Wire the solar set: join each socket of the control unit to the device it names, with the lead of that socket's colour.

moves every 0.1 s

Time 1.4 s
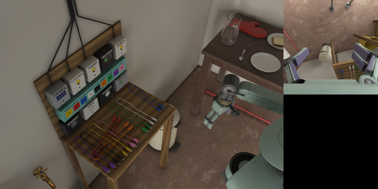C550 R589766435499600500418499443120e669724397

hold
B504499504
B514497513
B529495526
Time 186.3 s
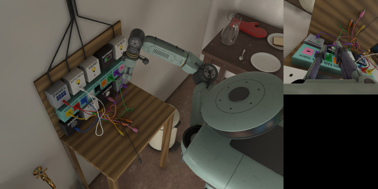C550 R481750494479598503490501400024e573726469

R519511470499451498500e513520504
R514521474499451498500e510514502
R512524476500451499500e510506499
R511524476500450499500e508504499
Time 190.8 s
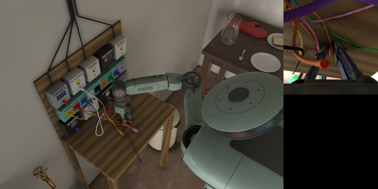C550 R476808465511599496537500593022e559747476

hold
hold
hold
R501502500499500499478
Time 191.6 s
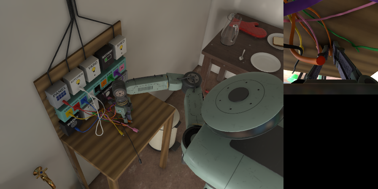C550 R477809465511599495537500593012e560747476

hold
hold
hold
hold
hold
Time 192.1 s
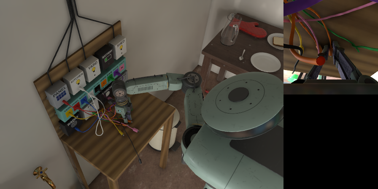C550 R477809465511599495537500593011e560747476

R503492498
R508483497
R520482496e520489497
R531487494e529490495
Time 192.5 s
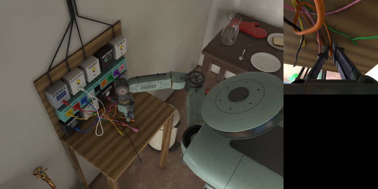C550 R482803464511599495537500593011e563745476

R537486489e535490493
R536480485500501499500e533491492
R532466482500505499500e528483490
R526456482499512499500e523476488
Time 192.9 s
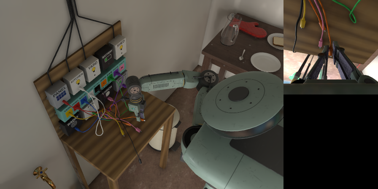C550 R496793458511599495541500591011e577740472

R512459490499526499500e513472489
R499470499498540498500e503475492
R490479506498548499500e498476493
R487483508499550499500e500476492
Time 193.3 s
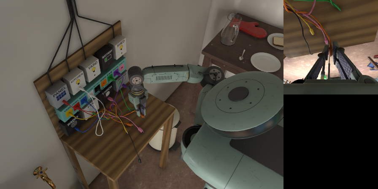C550 R496781457508599488583500555011e581730468

R487485509499549500500e500482493
R486485509499550500500e501493497
R487484510499550500500e501498499
R487485509499549500500e502501500
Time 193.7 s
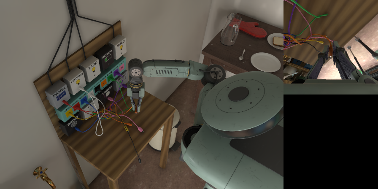C550 R491775461500599484600500497011e581725467

R487484509499550501500e501503501
R487485509499550501500e501501500
R487485509499550501500e500502501
R486484510499550501500e499498499
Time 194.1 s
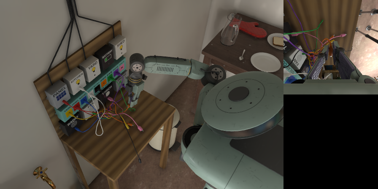C550 R485768465487598488568500427011e581726467

R487484510499550501500e497498500
R488485509499549501500e495501502
R487485509500550501500e491502504
R487485510500550501500e489495501
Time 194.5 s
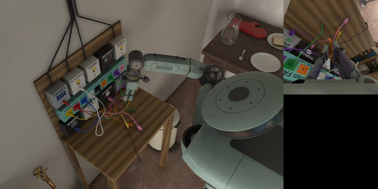C550 R480763468481598497514500401011e579726468

R486485511500550501500e485493501
R484487512501548502500e482491501
R476494519501540502500e471499506
R468503525501527501500e464502508
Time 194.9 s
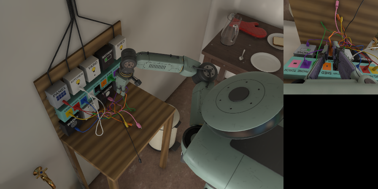C550 R471758475482598511447500415011e571723468

R465511527500514500500e464504507
R467513526
R473511521
R478508517
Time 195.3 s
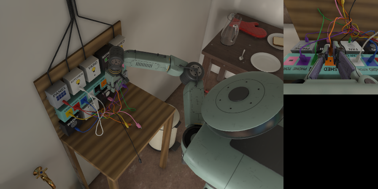C550 R459763485484598512440500420011e557725471

R487505510
hold
hold
hold
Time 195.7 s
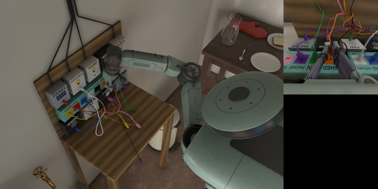C550 R457763486484598513440500420011e554726471

hold
hold
hold
hold
R499499501
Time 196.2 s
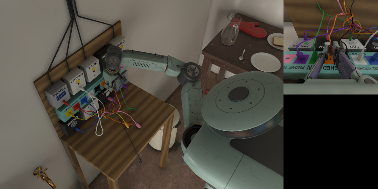C550 R457763486484598513440500420011e554726471

R498499502
R496499503
R495500504
R495500504
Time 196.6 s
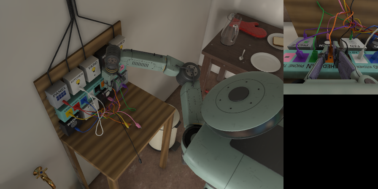C550 R455763487484598512441500420011e552727471

R496500504
R496499503
R496498503
R495498504
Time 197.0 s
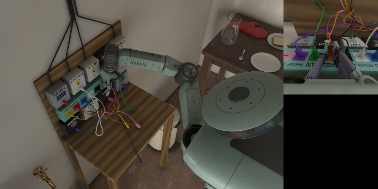C550 R454763489484598512440500420011e550727471

R494499505
R492499506
R492499506
R493499506
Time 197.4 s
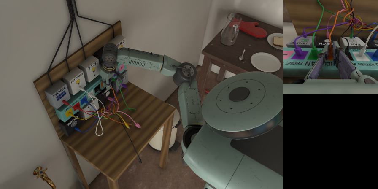C550 R453763489485598511441500419011e548727471

Re499497499
R495499504
hold
hold
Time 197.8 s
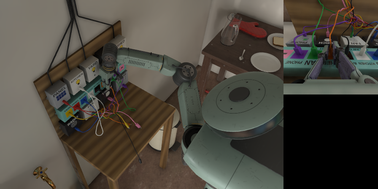C550 R452763490485598511441500420011e548726471

hold
R498500502501500501511
R501499499
R504491496500499501500
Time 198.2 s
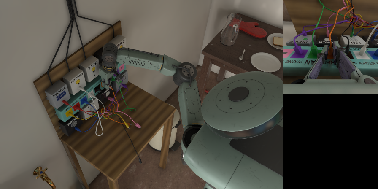C550 R452763490484598512441501420017e548726471

R509480491499496500500
R519472479496486497500e509489496
R529471467493474493500e511491497
R533478459491463490500e507496499
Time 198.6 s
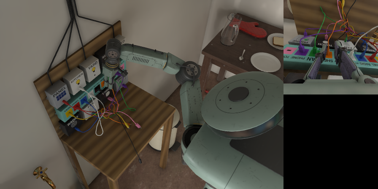C550 R459753482486599505456498410023e552723470

R533487456490456487500e500502501
R528503460491453485500e491504501
R521517466493453484500e488499499
R516525470497453484500e485500499
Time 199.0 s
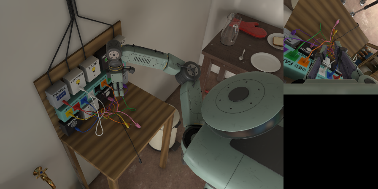C550 R471753466507599491517490402023e551723470

R513527473500453486500e486499499
R512528474503452487500e487497498
R511527476505452487500e488492496
R510525477507453487500e487492495
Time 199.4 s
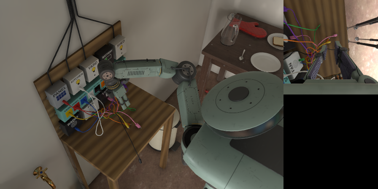C550 R476764456527596507572485432023e546722469

R509525478509453486500e485493495
R509525479511455486500e484494495
R509525479513455487500e483495495
R508525478515454489500e485496495
